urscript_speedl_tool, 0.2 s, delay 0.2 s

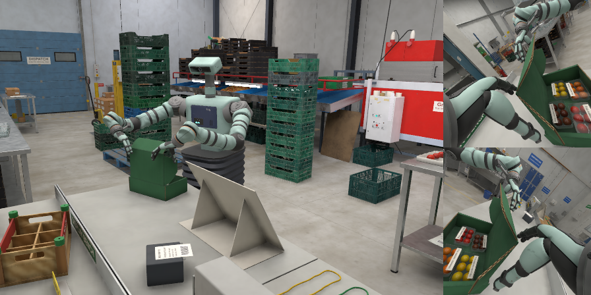R -471 443 1702, 29 96 -6, 42 -18 -89, 81, tips 13 -10 103, 18 89 104, 3 90 105. L -267 445 1565, -17 95 25, 98 18 -3, 81, tips 13 10 103, 18 -89 104, 4 -89 105. Base. Camera 655, 0 24 97, 100 -1 0

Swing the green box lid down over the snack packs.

speedl(in_tool([0.060, 0.036, 0.030, 0.00, 0.00, 0.00]), a=5) # right
rq_move(0) # right
set_thumb([0.000, 0.000, 0.000]) # right
set_index([0.000, 0.000, 0.000]) # right
set_middle([0.000, 0.000, 0.000]) # right
speedl(in_tool([0.064, -0.031, 0.028, 0.00, 0.00, 0.00]), a=5) # left
rq_move(0) # left
set_thumb([0.000, 0.000, 0.000]) # left
set_index([0.000, 0.000, 0.000]) # left
set_middle([0.000, 0.000, 0.000]) # left
set_base([0.000, 0.000, 0.00])
